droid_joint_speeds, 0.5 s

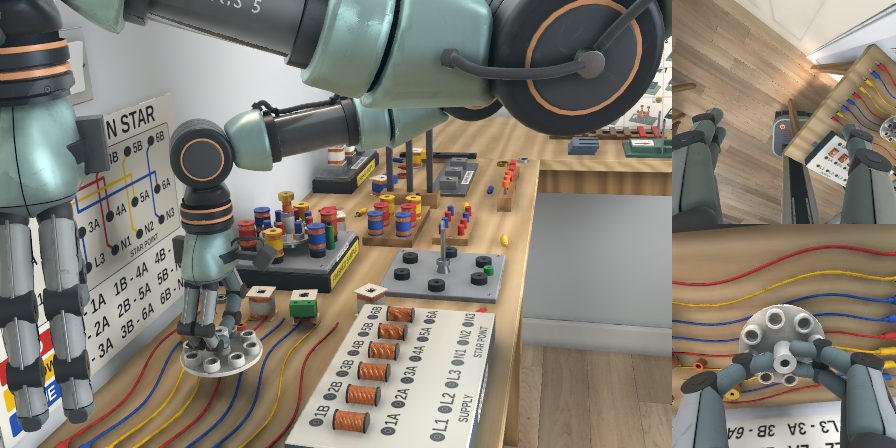R joints 13 3 71 4 -83 -60, 489 -260 862, 1 1 -100, 52 85 2, 13, tips 0 -17 129, 12 13 131, -12 13 131. L joints 39 -14 70 -11 -109 95, 600 129 1081, 0 0 -100, 0 -100 0, 126, tips 0 75 145, 12 -74 147, -12 -74 147. Torso joints 915. Base. Camera 528 578 1288, -21 -92 -32, -97 24 -5

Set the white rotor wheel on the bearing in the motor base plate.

[-0.53, 0.18, 0.77, 0.25, -0.22, 0.16, 1.00, 0.000, 0.005, -0.002, 0.000, -0.006, -0.002, 0.000, -0.002, -0.002, 0.01, 0.00, -0.02, 0.01, 0.01, 0.00, 0.00, 0.000, 0.000, 0.000, 0.000, 0.000, 0.000, 0.000, 0.000, 0.000, 0.000, 0.000, 0.000, 0.000]
